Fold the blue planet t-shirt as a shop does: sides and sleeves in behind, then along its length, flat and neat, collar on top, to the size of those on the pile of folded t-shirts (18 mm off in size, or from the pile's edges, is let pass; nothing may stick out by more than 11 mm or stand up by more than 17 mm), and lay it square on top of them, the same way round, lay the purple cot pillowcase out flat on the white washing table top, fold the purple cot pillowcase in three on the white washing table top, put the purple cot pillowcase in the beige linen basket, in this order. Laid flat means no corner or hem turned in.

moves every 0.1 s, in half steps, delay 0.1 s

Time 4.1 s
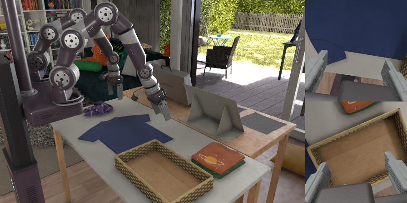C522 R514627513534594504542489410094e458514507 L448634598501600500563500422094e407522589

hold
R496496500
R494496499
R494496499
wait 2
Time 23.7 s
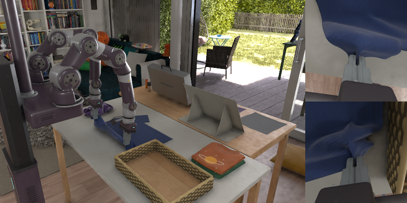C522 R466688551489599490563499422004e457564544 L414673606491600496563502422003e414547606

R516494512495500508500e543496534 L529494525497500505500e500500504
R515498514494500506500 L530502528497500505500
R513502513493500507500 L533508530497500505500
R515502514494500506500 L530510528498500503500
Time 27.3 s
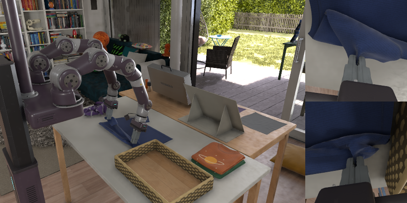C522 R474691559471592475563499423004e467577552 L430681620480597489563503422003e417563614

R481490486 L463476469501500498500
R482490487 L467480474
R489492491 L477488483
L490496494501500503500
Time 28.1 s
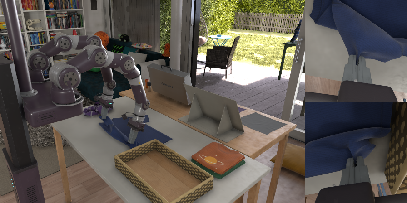C522 R472690557470592474563498423004e466574552 L424680617477596487562504422003e417558613

R511508512499500502500 L528530527497500505500
R511508509499500502500 L524530522497500505500
R511508509497500501500 L521532520497500505500
R509510508497500501500 L521532520498500503500
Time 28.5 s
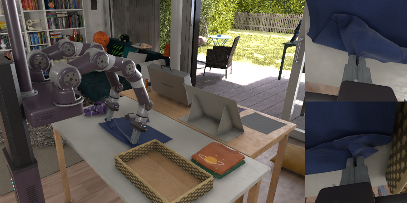C522 R475692560469591473563498422004e467579553 L430687622472594483562505422003e419570616

R509510508499500502500 L519530519498500503500
R507510507499500502500 L514526516498500503500
R504508505 L510520511499500502500
R502506501 L505514508499500502500
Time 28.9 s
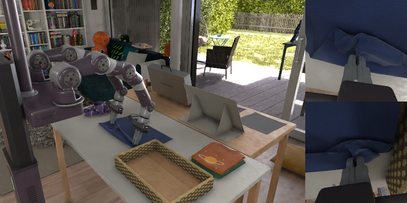C522 R477694562467590471563498422004e467584553 L434693626468593481562505422003e419582617

R502500501500498500500 L502506504
R500498500
hold
hold
hold
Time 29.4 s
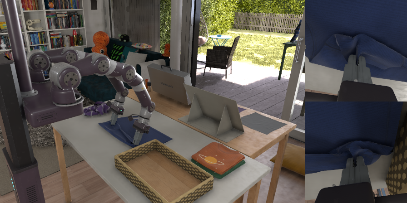C522 R477695562467590471564498423004e467586553 L435695627468593480562505422003e418586617

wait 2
R500496500500500500519 L500498500500500500520
R502490501500500500534 L501490503500500500534
R505468503 L504468505
R507444504501500498503 L507444504501500498504
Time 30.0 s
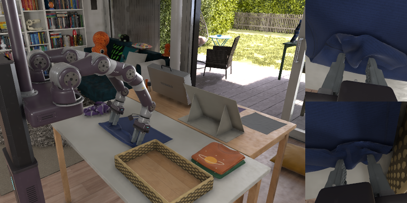C522 R478694563467590471564498423038e467585553 L436693628468593480562505422037e418586617

R504432505507500493500 L506432501504500493500
R499430502511500486500 L502432497508500486500
R494434499517500480500 L498436492512500481500
R488440497520500479503 L494440487513500480503
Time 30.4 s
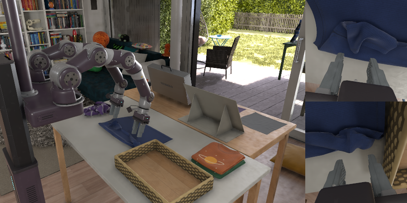C522 R478678563477595479563498423041e465563552 L437678628478596486563503422042e418564616

R481446493521500478500 L489446479514500478500
R474452489519500477500 L484452473514500478500
R466462483518500478500 L477462465513500480500
R462470481519500481500 L475472461512500481500
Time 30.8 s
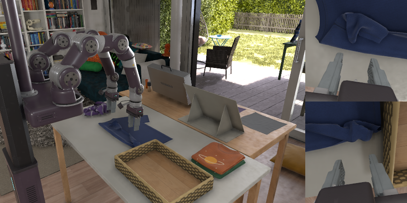C522 R474668562492599493563499423044e460549548 L435668623493600496563501422045e414550612

R477482488512500489500 L483484475507500488500
R492494495503500495503
hold
hold
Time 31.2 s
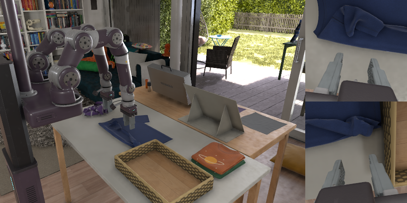C522 R470666559501600500563500422044e455542545 L432666619500600500563500422045e412543608

hold
R497498498500500500503 L497496498
hold
hold
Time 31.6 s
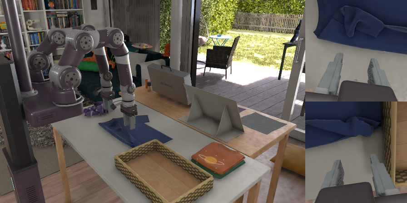C522 R470666559500600500563500422047e455542545 L432666619500600500563500422045e412543608

hold
R502508504 L500508504
R505516508500500500497 L497520508
R508526510 L497530512
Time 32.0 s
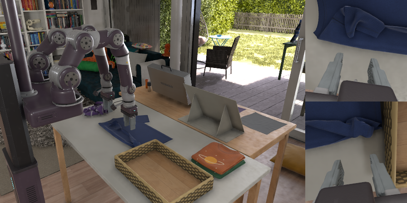C522 R471667560500600500563500422044e455543546 L432667619500600500563500422045e412544609

R510536514 L496538514
R512542515 L497546517
R512546515500500500497 L495552516501500498497
R510550511 L495552511
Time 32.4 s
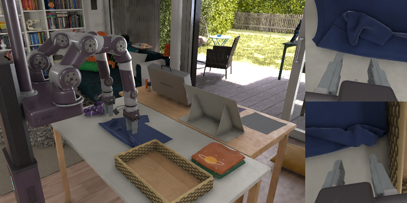C522 R473676563500600499563500422041e458551549 L432677623499600500563500422045e414552612

R506550506 L497552508
R502550504 L495552504
R500550500 L497552501
R498548499 L498548499
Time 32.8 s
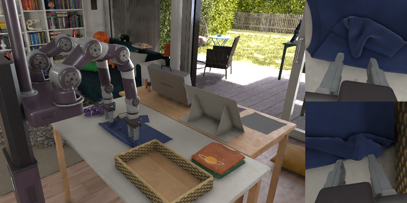C522 R475688565499600499563500422041e461562551 L431689625500600500563500422042e415563615

R498544499 L498542499
R498534499 L498532499
R498522499 L497520498
R498510499501500498497 L497510498
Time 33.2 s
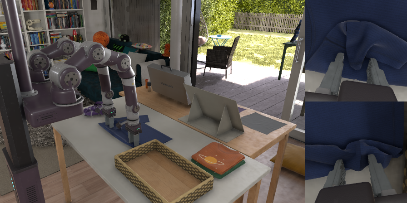C522 R475697565500600499563500422041e462573552 L431698625500600500563500422042e416574616

L498502499
hold
hold
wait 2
R498498499500500500490 L498498499500500500490
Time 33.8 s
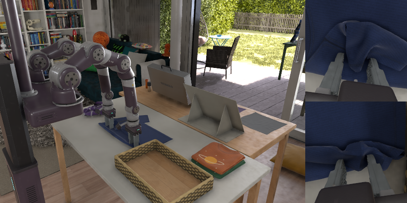C522 R475698565500600500563500422038e462573552 L431699625500600500563500422042e416574616

R498498499500500500490 L498498499500500500490
R498498499500500500490 L498498499500500500490
R498498499500500500490 L498498499500500500490
R498498499500500500490 L498498499500500500490
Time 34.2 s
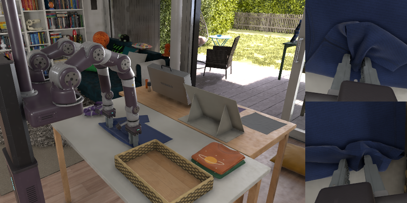C522 R475698565500600500563500422020e462573553 L431699625500600500563500422021e416574616

R498498499500500500491 L498498499500500500490
R498500499500500500495 L498498499500500500492
L498498499500500500494
hold
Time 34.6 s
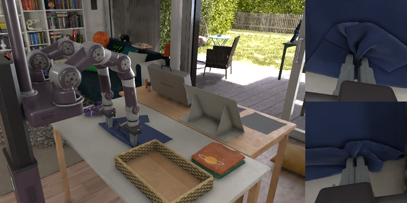C522 R475698565500600499563500423005e462573553 L431699625500600500563500422005e416574616

hold
hold
R498498499500500500490
L498500499500500500490
hold
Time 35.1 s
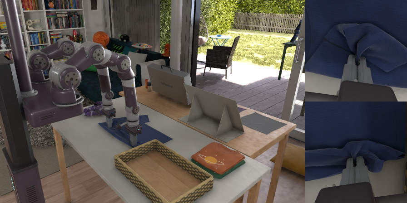C522 R475698565500600499563500422004e462573553 L431699625500600500563500422004e416574616

hold
hold
R498494496 L496490495
R494488494 L491480492
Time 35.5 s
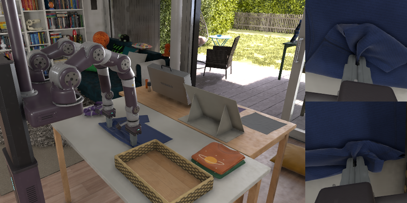C522 R475698565500600499563500422004e462573553 L431699625500600500563500422004e416575616

R491484492 L483474485
R489480488 L479470480
R485482483 L473472476
R484484480 L469478471
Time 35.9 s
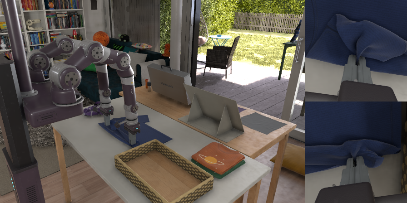C522 R473694563500600500563500422004e461570552 L428693621500600500563500422004e416569615

R482486479 L466482467
R480488476500500500500 L464484463
R480488476 L462486462
R480490476 L461490461
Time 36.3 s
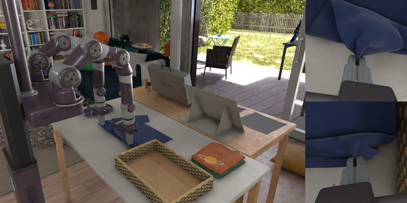C522 R469692558500600500563500422004e460566550 L420689614500600500563500422004e415564612

R479494477 L461492461
R479496477 L461496464
R480498476 L461500464
R480502476 L460502463
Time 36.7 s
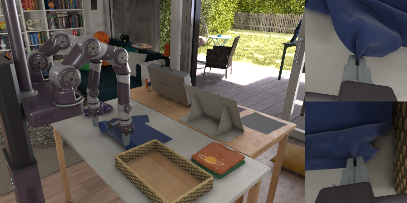C522 R465690553500600500563500422004e459564548 L412688606500600500563500422004e415562608

R480504476 L461504464
R479504477 L463508465
R479506477 L461510464
R481508478 L461512464
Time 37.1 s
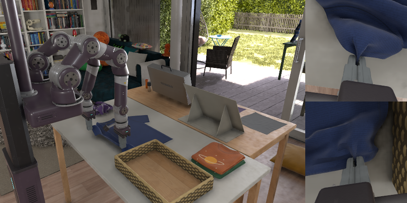C522 R460692548500600500563500422004e458565547 L403690598500600500563500422004e416565604

R479508477 L460514466
R481510478 L462514467
R481512481 L467516470
R482512484 L471518475
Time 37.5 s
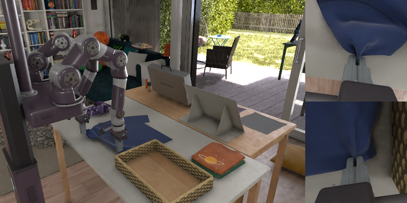C522 R456694543500600500563500422004e458567546 L396693590500600500563500422004e417570598

R485510486 L477516481e532540490
R489508491 L482510487
R496504495 L490506494
hold
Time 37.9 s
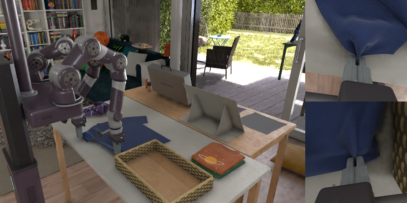C522 R454697541500600500563500422004e458570545 L391697586500600500563500422004e421578595

R497498498
hold
hold
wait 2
R498518499
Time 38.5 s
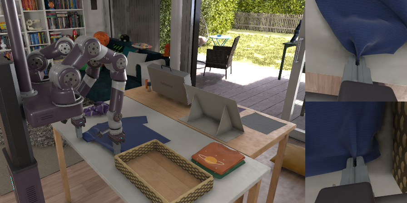C522 R454697541500600500563500422004e458570545 L391697586500600499563500422004e421578595

R498534499
R498524499
hold
hold
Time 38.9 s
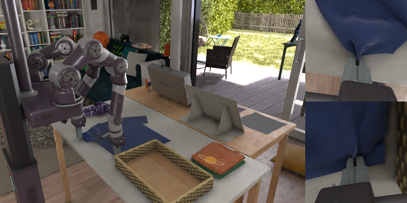C522 R454701541500600500563500422004e459575545 L391697586500600499563500422004e421578595

hold
R498500499500500500510
R499500497500500500511
hold
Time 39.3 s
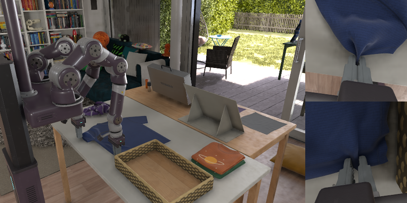C522 R454701541500600500563500422015e458575545 L391697586500600499563500422004e421578595

R499500497500500500508
R500500496
R500500496500500500508
R502500497
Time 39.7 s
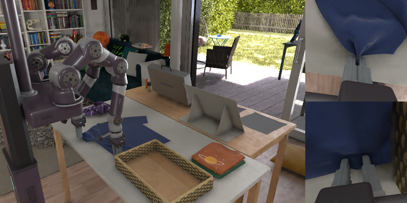C522 R454701540500600500563500423031e459575545 L391697586500600499563500422004e421578595

R501500498500500500507
R499500497
R499500497
R499500497
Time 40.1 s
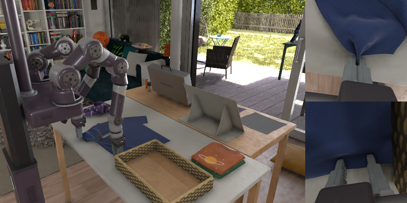C522 R455701540500600500563500423038e459575544 L391697586500600499563500422004e421578595

hold
hold
R497488501500504500500
R496474502500510500500
R495464504500514500500
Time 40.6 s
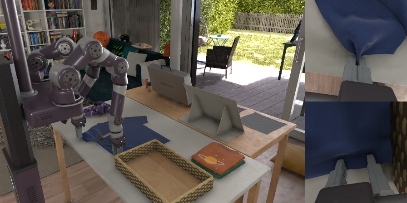C522 R455700540500600500562500422038e460574544 L391697586500600499563500422004e421578595

R493462503500518500500
R495464504500526500500
R496468502500532500500
R497470501500534500500
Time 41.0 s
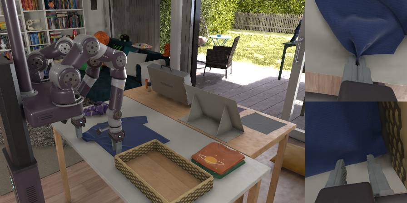C522 R454693541500600500550500413038e458566545 L391697586500600499563500422004e421578595

R496472500500534500497
R496476500500532500500
R496480500500532500500
R497482501500534500500
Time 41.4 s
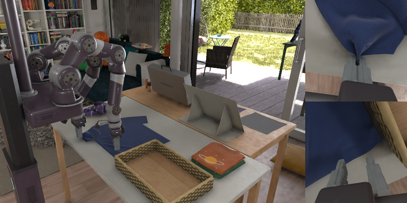C522 R453687541500600500526500403035e457560544 L391697586500600499563500422004e421578595

R497486498500534500500
R497490498500532500500
R498492499502532501500
R497494498502534501500
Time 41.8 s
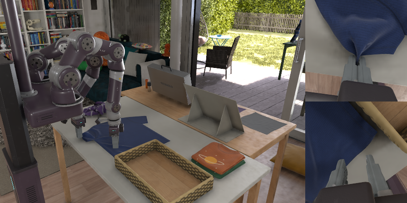C522 R453684541500600500500500400035e456557544 L391697586500600499563500422004e421578595

R497498498500534500500
R499500497500532500500
R499500497500532500497
R500500496500534500500
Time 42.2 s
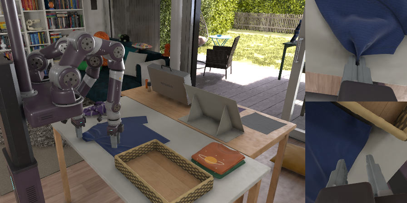C522 R453683540500600500475500403035e456557543 L391697586500600500563500422004e421578595

R500500496500534500500
R501500494500534500500
R501502494500532500500
R501504494500532500500
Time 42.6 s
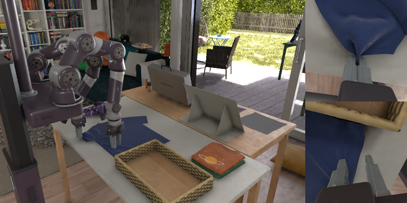C522 R453684539500600500450500413032e457557543 L391697586500600499563500422004e421578595

R501504494500532500500
R503504492500530500500
R503504495500528500500
R502504497500522500500
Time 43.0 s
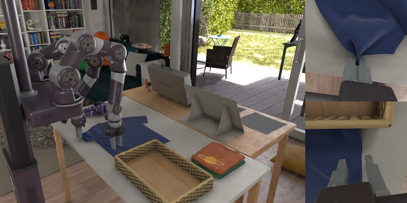C522 R454685538500600500431500428032e458558541 L391697586500600499563500422004e421578595

R500502496501514498500
R499500497501506498500
R498500499500502500500
hold
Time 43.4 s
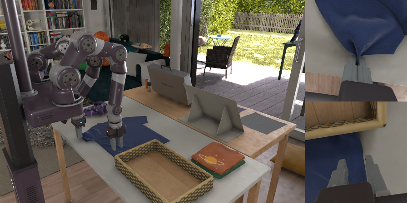C522 R455686537500600500422500437032e459559541 L391697586500600499563500422004e421578595

hold
R500502496
R504508490
R507514485
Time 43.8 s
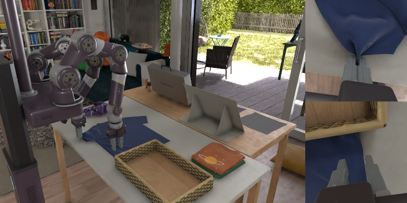C522 R455686537500600500422500437032e460559540 L391697586500600499563500422004e421578595

R508520484
R508526484
R507528485
R505530489
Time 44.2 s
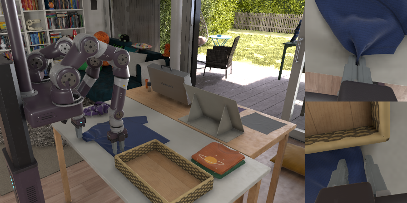C522 R457691534499600500422500437032e463564538 L391697586500600500563500422004e421578595

R501532494
R499530497
R499526497
R499520497
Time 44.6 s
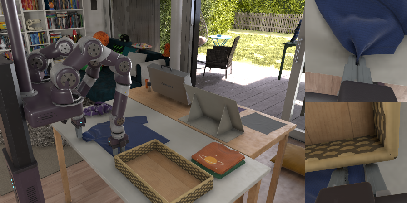C522 R458698532499600500422500437032e465572536 L391697586500600500563500422004e421578595

R498514499
R498508499
hold
hold
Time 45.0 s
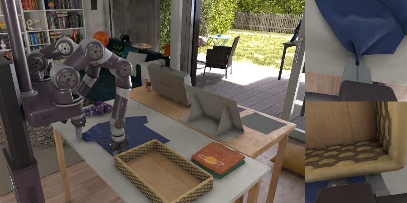C522 R458701532500600500422500437032e465575536 L391697586500600500563500422004e421578595

hold
R499504502499500502494
R501504503499500502490
R502504501
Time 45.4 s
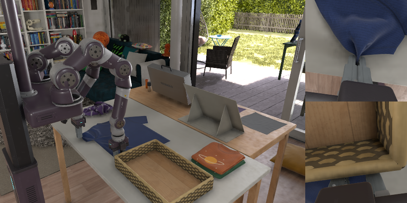C522 R459701532500600500422500437022e465575536 L391697586500600500563500422004e421578595

R498504499500500500496
R500504500
R500504500499500502495
hold
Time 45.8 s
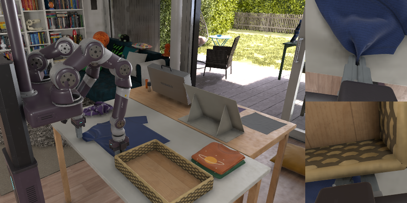C522 R459701533501600501422501437013e465575536 L391697586500600499563500422004e421578595

R500504500499500502497
R501504503
R501504503500500500497
hold
